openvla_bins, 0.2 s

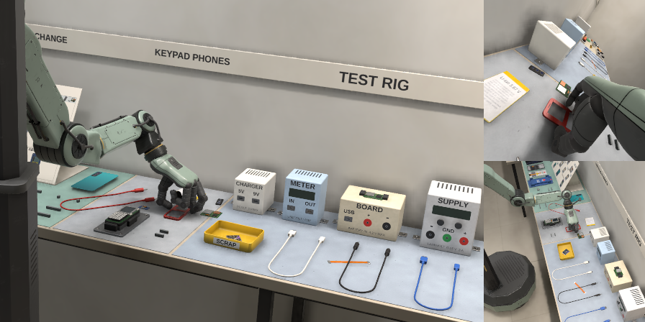R -169 138 1969, -6 95 30, 94 15 -29, 33, tips 21 21 133, 21 93 134, 8 52 89, -13 48 79. Camera 746, 7 -95 -30

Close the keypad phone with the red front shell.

128 128 128 128 128 128 70 129 130 125 129 127 126 128 128 128 128 128 128
